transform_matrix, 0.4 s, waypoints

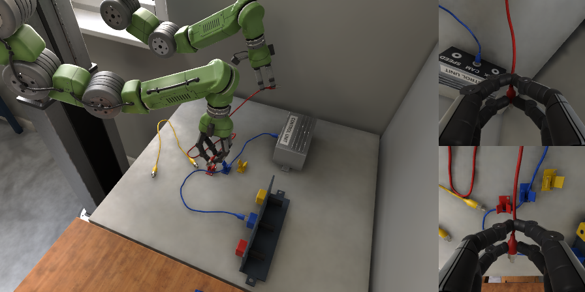R 510 -64 99, 0 -18 -98, 100 1 0, 0, tips 18 -2 146, 18 7 147, -18 12 146, -18 -11 145. L 575 250 169, 34 4 -94, -39 92 -10, 0, tips 18 3 146, 18 -6 146, -18 -10 145, -18 9 145. Base. Camera 744 -602 773, -25 63 -73, 92 39 1
right matrix: -0.012 1.000 0.001 0.510 0.984 0.012 -0.176 -0.064 -0.176 -0.001 -0.984 0.099; gripper: 0.000; thumb: 0.018 -0.002 0.146; index: 0.018 0.007 0.147; middle: -0.018 0.012 0.146; ring: -0.018 -0.011 0.145
left matrix: -0.855 -0.388 0.344 0.575 -0.400 0.916 0.039 0.250 -0.330 -0.104 -0.938 0.169; gripper: 0.000; thumb: 0.018 0.003 0.146; index: 0.018 -0.006 0.146; middle: -0.018 -0.010 0.145; ring: -0.018 0.009 0.145
base: 0.000 0.000 0.000

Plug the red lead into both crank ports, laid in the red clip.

right matrix: 0.001 1.000 0.001 0.501 0.979 -0.001 -0.205 -0.095 -0.205 0.001 -0.979 0.075; thumb: 0.018 0.034 0.117; index: 0.018 -0.043 0.100; middle: -0.018 -0.037 0.103; ring: -0.018 0.037 0.105
left matrix: -0.857 -0.388 0.338 0.575 -0.400 0.916 0.038 0.250 -0.324 -0.103 -0.940 0.169; thumb: 0.018 -0.033 0.117; index: 0.018 0.042 0.102; middle: -0.018 0.036 0.105; ring: -0.018 -0.036 0.106
